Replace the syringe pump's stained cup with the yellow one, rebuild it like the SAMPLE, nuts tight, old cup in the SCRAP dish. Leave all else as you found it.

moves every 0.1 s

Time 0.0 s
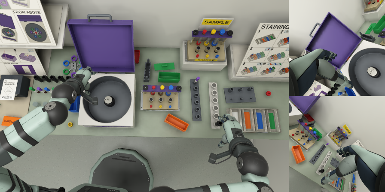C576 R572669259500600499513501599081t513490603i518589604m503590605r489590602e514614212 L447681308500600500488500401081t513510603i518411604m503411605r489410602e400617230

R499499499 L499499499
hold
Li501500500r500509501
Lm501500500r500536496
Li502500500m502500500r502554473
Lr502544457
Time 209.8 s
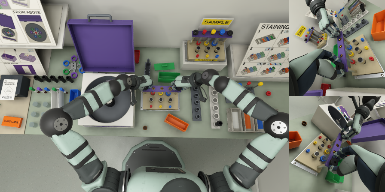C576 R546722315501600498405502532020t512522604i521554605m505555605r492534548e608643260 L504722316500600500408500461021t512478605i520445605m505444605r492466549e436641261

R500498500501555500500t503513497i498493498m500495498 L501499498501556500500t501487497
R500499500501555500500t503514496i498492498m500494498r499501499 L501499498501556500500t501486496i500505498
R500499499501556499500e475484502 L500499499500556500500t501484495m500506497r500499499
R500499499500556499500t503512497i499493498m500495498 L500499499500556500500
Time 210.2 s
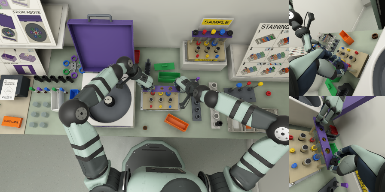C576 R546721315501600498460502591020t513523604i520554606m505555605r491535547e606637256 L503722316501600500409500542020t513477604i521445605m506444605r492465547e447644269

R500499499500555500500t503513497i499491498m500494498r500501499 L501499498500556500500t500485496
R500499499501555499500 L501499498500556500500t500486496i498507498
R500499499501556499500 L500499498500555500500
R499499499500549499500t502513496 L500499498500548501500
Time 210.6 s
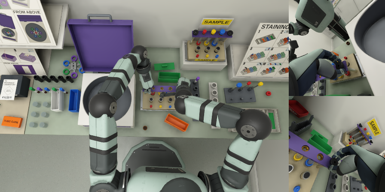C576 R546721315501600499539501592020t513522604i521554606m505555605r491536547e580631260 L504722316501600500470500595020t513477604i520445605m506444605r492464547e469650276

R499500499500538500500t501510497i498493498m500495498 L501499498500537501500
R500499499501523500500 L501499498500522500500
R500499498500510500500t502511497 L500499498500509500500t500489497i500505499m499506498
Rt502510498i499494498m500496499 Lt499491498
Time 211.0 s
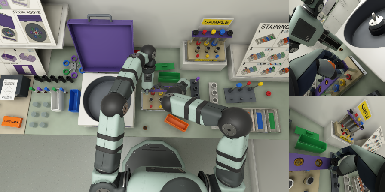C576 R546721315501600499564500577020t513522604i520554606m505555605r491536547e568633261 L504722316501600500498500600020t513477604i520445605m505444605r492464547e477653277

R500499498500500500500
Lm500505499
hold
hold
L500499497
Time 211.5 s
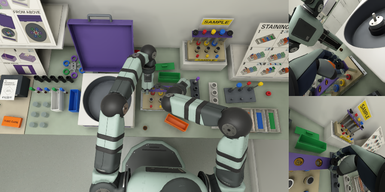C576 R546721315501600499563500577020t513522604i521554606m505555606r491536547e568633261 L504722316501600500497500600020t513477604i520445605m505444606r492464547e478653277

hold
Lt499489497i499504499
hold
hold
R500499499500493500500t501506499i499496499m500497499 L500499498500493500500t500492498i500503499m500503499
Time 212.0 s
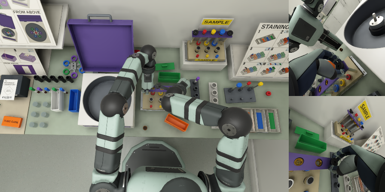C576 R546721315501600499562500578020t513522604i521554606m505555606r491536547e568633261 L504722316501600500496500600021t512478604i520445605m505445605r492464547e477652277

R500499498500484500500t500501500i500499500m500499500 L500499498500484500500t500498500i500501500m500501500
R500499498500468500500t500499500i500501500m500501500e535496497 L500499498500468500500t500501500i500499500m500499500
R500499499499453501500 L501499498500453500500
R500499498500446501500t500499500i500501500m500501500 L501499498500446500500t501501500i500499500m500499500
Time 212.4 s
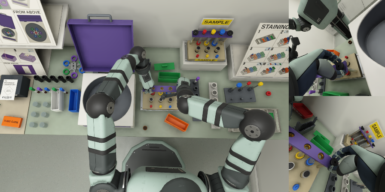C576 R546721315501600498512502599024t513520605i521556606m505557606r491536547e583631260 L504722316501600500444501583024t511480605i520444605m505443606r492464547e467649276

R500499498500444501500t500499500i500501500m500501500 L500499498500444500500i500499500m500498500
R500499499500444501500t500496500i500504500m500504500 L500498498500445500500t501503500i500496500m500496500e448491484
R500499499500444501500i500506499m500506499r500499503 L501498498500445500500t501504500i500496500m500496500
R500499499500444500500t499498500i499505499m501504499r500499504 L500499499500445501500
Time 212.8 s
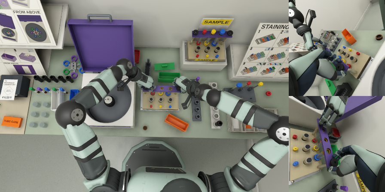C576 R546721315501600498435502576031t513517605i521560605m505561605r491535548e607637256 L504722316500600500401500514031t512483605i520441605m505440606r492464547e445644268

R500499500501444500500i499502500m501501500r500500505 L500499500500445500500t500501500i500498500m500498500r500501503
R501500500501444501500r500499505 L500499500500445500500t500499500r500502505
R501500500500444501500m500499500r500499504 L500500500500444500500r500502506
R500500499500444500500r500499503 L500500500500444500500r500501505e507488494
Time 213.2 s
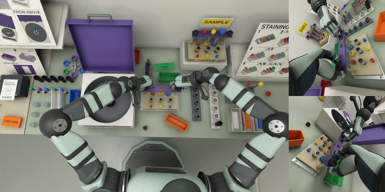C576 R546721315501600499400501502032t512517605i520562606m505561605r491534554e607643261 L504722316500600499423500436032t513483605i520439605m505438606r492466552e436640261

R500500498500445500500 L500499500500444500500r500500504
R500500498499446500500r500500501 L500499500500445501500
R501499498499446500500 L501499500500446501500
R501499498499446500500 L501500500500446501500e563488508
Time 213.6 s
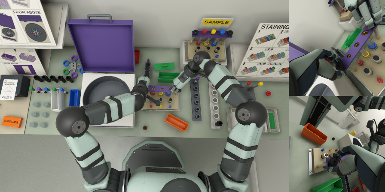C576 R546721315501600499430500429031t512517605i520561606m505561605r491534555e589648270 L504721316500600499493499400032t513483605i520439605m505438606r492466555e452632261

R500500498499446500500 L500499500501445500500
R500500498500451500500 L500499499500450500500
R500499498500458500500 L500499499500457500500
R500499498499475500500 L500499498500474500500
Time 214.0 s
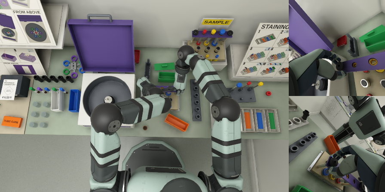C576 R546721315501600499490499400031t512517605i520561606m505561605r491534555e571653274 L504721316501600500557500418032t513483605i520439605m505438606r492466555e476632264

hold
R500499498500499500500 L500500499500498500500
hold
hold
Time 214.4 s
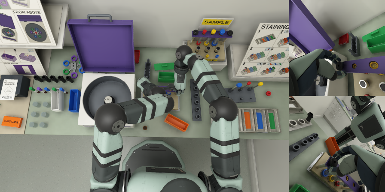C576 R546721315501600499493499400031t512517605i520561606m505561605r491534555e570654274 L504721316501600500560500420032t513483605i520439605m505438606r492466555e479633264

hold
hold
hold
L499500499
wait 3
R500499498500501500500t500504500i500495500m500497500 L500499499500501500500t500496500i500503500m501504500
R500499498500502500500t500505500i500494500m500495500 L500499500500502500500t500494500i500505500m501506500
